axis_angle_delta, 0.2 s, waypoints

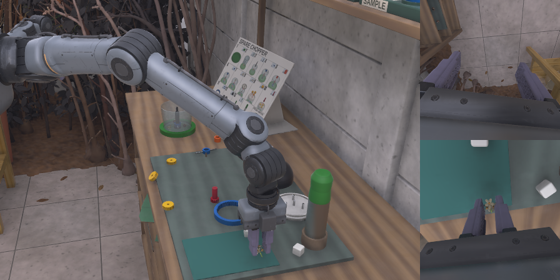R -259 -806 53, 0 -1 -100, 27 -96 1, 20. L 666 -11 140, 0 0 -100, 0 100 0, 94. Base. Camera -1049 -714 716, 89 2 -45, 3 -100 0

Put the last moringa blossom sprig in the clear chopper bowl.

right position: 3.5 1.1 1.7; rotation: 0.11 0.01 -0.99 2.6; gripper: 2.0
left position: 0.0 0.0 0.0
base: 0.0 0.0 0.0
